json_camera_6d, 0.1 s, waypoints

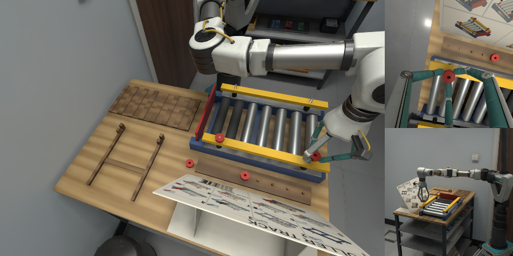R 348 81 577, 7 56 82, -82 -44 37, 25, tips 0 -18 199, 16 9 199, -17 10 199. Base. Camera 683, -7 -57 -82
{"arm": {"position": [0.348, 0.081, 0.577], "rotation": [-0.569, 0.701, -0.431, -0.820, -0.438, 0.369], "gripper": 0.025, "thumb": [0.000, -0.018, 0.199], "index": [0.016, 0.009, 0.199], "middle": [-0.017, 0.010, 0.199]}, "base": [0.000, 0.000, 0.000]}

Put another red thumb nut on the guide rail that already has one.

{"arm": {"position": [0.349, 0.090, 0.592], "rotation": [-0.554, 0.708, -0.437, -0.829, -0.427, 0.360], "gripper": 0.010, "thumb": [0.000, -0.006, 0.195], "index": [-0.001, 0.000, 0.193], "middle": [0.001, -0.001, 0.192]}, "base": [0.000, 0.000, 0.000]}
